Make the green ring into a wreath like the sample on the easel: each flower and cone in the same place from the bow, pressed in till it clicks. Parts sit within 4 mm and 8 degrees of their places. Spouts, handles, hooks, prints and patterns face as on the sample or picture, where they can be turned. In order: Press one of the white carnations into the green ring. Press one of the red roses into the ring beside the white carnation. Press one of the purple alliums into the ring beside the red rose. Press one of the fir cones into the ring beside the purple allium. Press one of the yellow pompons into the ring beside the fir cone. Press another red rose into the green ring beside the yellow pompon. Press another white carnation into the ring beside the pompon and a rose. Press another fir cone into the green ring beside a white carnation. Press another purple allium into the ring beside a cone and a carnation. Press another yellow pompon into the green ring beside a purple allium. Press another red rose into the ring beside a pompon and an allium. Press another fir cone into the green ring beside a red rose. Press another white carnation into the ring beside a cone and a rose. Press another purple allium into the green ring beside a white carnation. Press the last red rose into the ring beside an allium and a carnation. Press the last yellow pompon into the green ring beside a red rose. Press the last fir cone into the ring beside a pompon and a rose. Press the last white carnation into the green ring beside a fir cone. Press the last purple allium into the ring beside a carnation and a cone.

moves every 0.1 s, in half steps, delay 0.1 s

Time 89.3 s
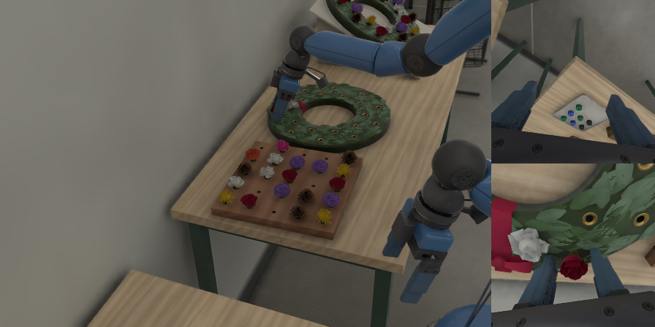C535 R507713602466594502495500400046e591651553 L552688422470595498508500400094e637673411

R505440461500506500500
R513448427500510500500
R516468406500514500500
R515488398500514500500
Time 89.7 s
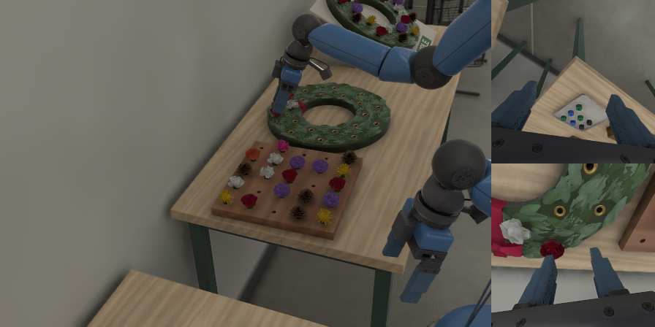C535 R509702592466594504489501401046e595656547 L552688422470595498508500400094e637673411

R515498395499514498500
R515502395499516498500
R515502395498516501500
R516502396498514501500
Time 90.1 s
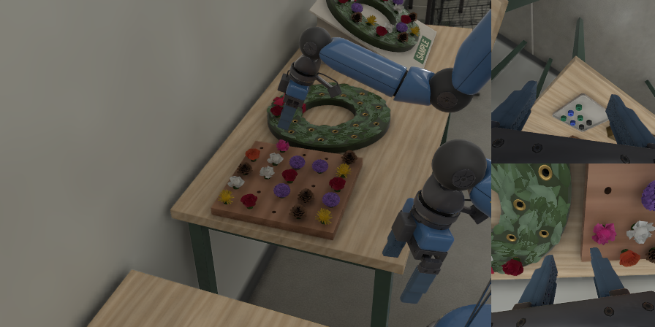C535 R512701568467594508477501403046e602664534 L552688422470595498508500400094e637673411

R518500395500514500500
R516502399500514500500
R512510419499512498500
R508518442499508498500
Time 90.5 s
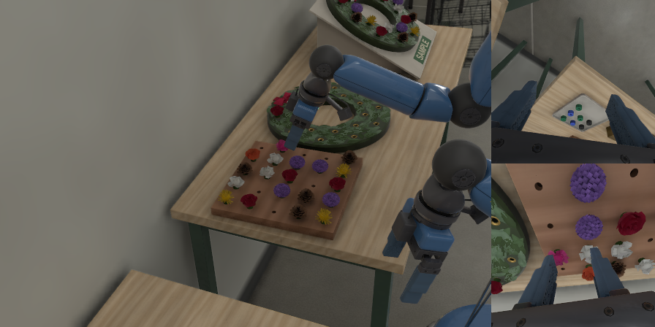C535 R516701546467594512467501406046e609668524 L552688422470595498508500400094e637673411

R505512471
R502504492
R500500500498500501500
hold
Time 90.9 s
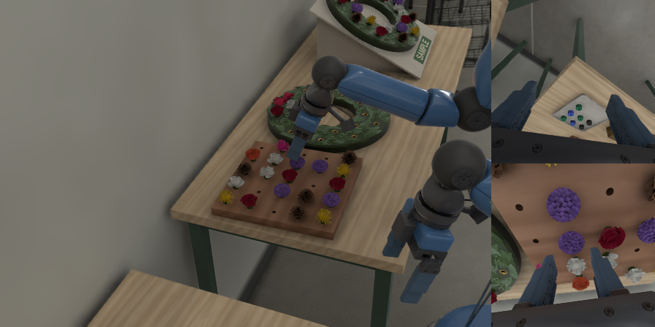C535 R517703541468594513465500407046e612669521 L552688422470595498508500400094e637673411

R500504500
R498524501
R498546501
R500546500
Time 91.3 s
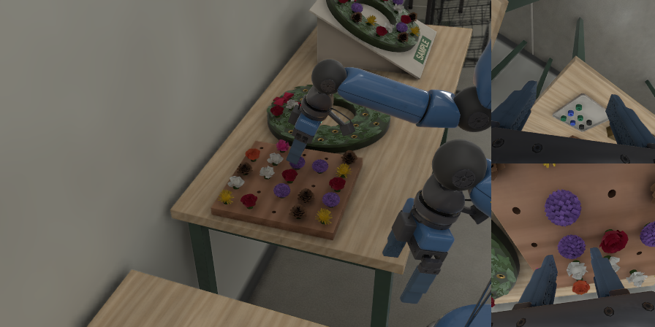C535 R516707541468594512464500407046e612669521 L552688422470595498508500400094e637673411

R500532500
R502516499
hold
hold
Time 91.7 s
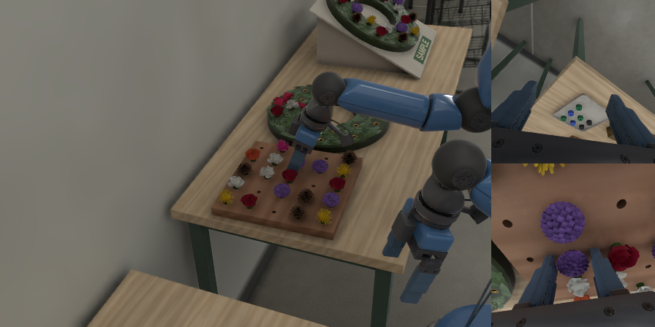C535 R517713541468594512464500407046e613670521 L552688422470595498508500400094e637673411

R501500502500500500479
R501500502
hold
hold
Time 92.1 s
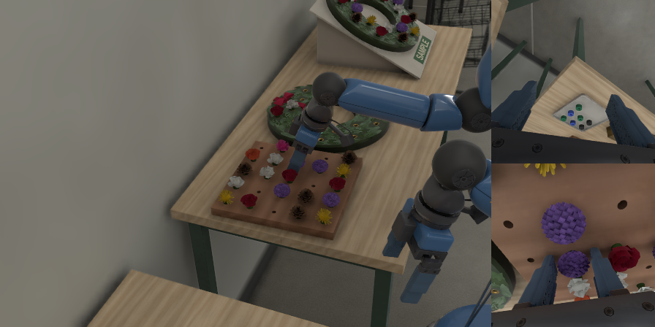C535 R517713541468594512464500407046e614670521 L552688422470595498508500400094e637673411

hold
hold
R500496500
R500474500
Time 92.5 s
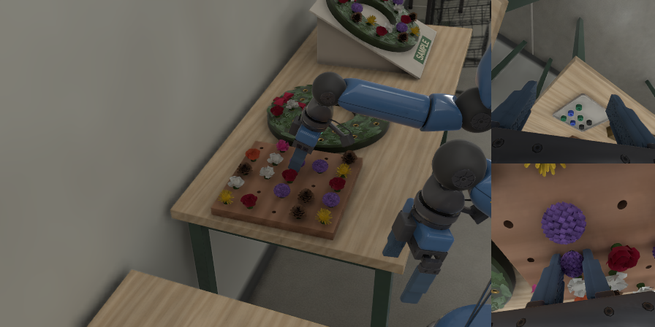C535 R517713541468594512464500407027e614670521 L552688422470595498508500400094e637673411

R500450504
R500438526500502500500
R503438553500506500500
R504456576500510500500
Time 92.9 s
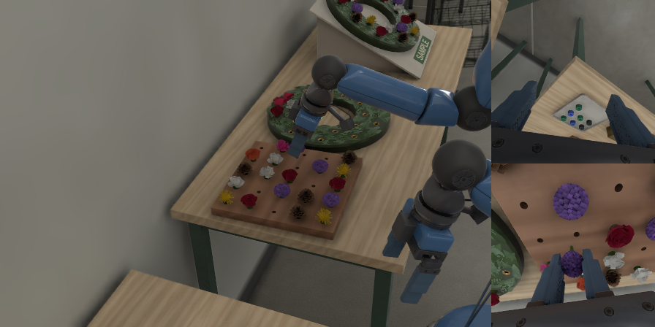C535 R517703545468594513463500407027e612669522 L552688422470595498508500400094e637673411

R504478590500510500500
R504492598500510500500
R507498598500512500500
R505498597502512499500
